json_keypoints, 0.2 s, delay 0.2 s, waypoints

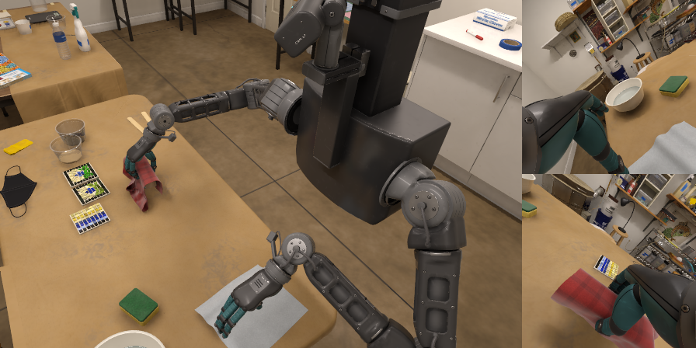R 373 -595 101, 0 0 -100, 100 -5 0, 42, tips 17 15 125, 21 73 125, 4 72 126, -12 72 122. L 412 84 162, 26 0 -97, -97 0 -26, 96, tips 15 12 123, 21 -106 124, 4 -106 125, -13 -107 122. Base. Camera 670 470 1019, -46 -59 -66, -81 59 4
{"right": {"points": [373.0, -595.5, 221.0, 341.4, -593.7, 101.2, 403.7, -596.7, 100.9], "thumb": [16.7, 15.3, 124.7], "index": [21.0, 73.1, 125.3], "middle": [4.1, 72.2, 125.6], "ring": [-12.3, 71.7, 121.9]}, "left": {"points": [381.1, 84.7, 277.5, 356.1, 84.2, 146.6, 468.2, 84.6, 176.6], "thumb": [15.0, 12.0, 123.1], "index": [21.1, -105.6, 124.2], "middle": [4.0, -106.2, 125.3], "ring": [-12.6, -106.9, 121.5]}, "base": [0.0, 0.0, 0.000]}

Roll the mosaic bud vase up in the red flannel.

{"right": {"points": [328.4, -592.3, 255.2, 303.1, -591.5, 135.4, 351.6, -593.3, 135.0], "thumb": [16.4, 40.7, 119.5], "index": [20.7, 60.5, 122.5], "middle": [4.5, 64.7, 123.7], "ring": [-12.7, 67.1, 120.6]}, "left": {"points": [381.1, 84.5, 277.5, 356.1, 84.1, 146.6, 468.2, 84.5, 176.6]}, "base": [-0.4, 0.0, 0.000]}
